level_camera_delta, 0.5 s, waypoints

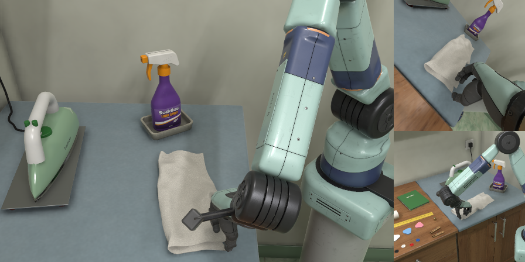R 52 604 512, 0 100 3, -27 -3 96, 31, tips 15 24 125, 24 70 126, 6 70 126, -10 40 66, -21 39 59. Camera 635, 0 57 82, 100 0 0

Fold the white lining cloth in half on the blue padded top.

R500501500500500500497t500509501i498509501m498503500r500500500l499500500
